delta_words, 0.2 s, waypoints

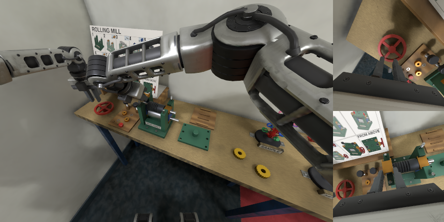R -106 285 378, 24 79 56, 92 0 -40, 27. L -363 351 449, 0 100 0, 100 0 1, 24. Base. Camera 1292, 0 70 72, 100 0 0

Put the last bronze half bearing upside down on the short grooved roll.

R down 4 tipaway 0 close 10 L right 0 B500500500
